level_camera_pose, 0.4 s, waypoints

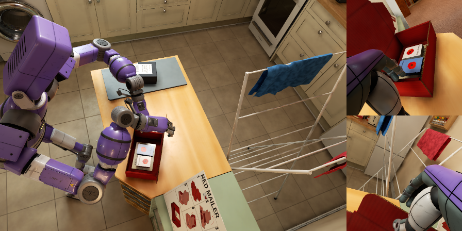R 59 900 459, 31 94 10, 95 -31 -3, 31, tips 15 24 124, 21 70 125, 4 70 125, -12 71 122. L -57 1103 593, -2 99 -11, -44 9 90, 84, tips 15 3 124, 21 -97 126, 4 -96 124, -13 -97 122. Base. Camera 1986, 10 86 51, 99 -11 0
R515725365531594510595469497031t500500500i500500500m500500500r500500500 L486776398498599489456509590084t500500500i500500500m500500500r500500500 B500500500

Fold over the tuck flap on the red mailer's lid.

R515727365531594511595469497031r500501500 L486777398497600491456507590084t500501500m499499502
